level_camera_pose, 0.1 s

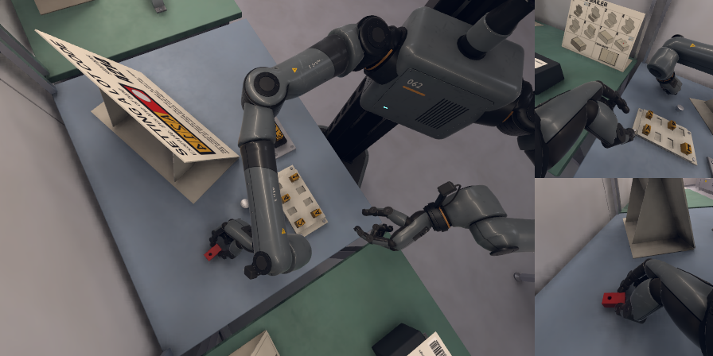R -52 695 7, -53 75 -39, -47 13 88, 6, tips 15 30 123, 25 62 124, 6 44 69, -13 41 61. L 309 593 67, -63 68 37, 38 -15 91, 17, tips 16 -23 123, 26 -70 125, 6 -44 75, -13 -40 66. Base. Camera 715, 11 95 28, 99 -11 0
R487674252447575461453513588006t500500500i500500500m500500500r500500500 L577648267437568537538485591017t500500500i500500500m500500500r500500500 B500500500

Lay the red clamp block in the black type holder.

R487674252447575461453512588000t504514496i499487495m500500497r500500497
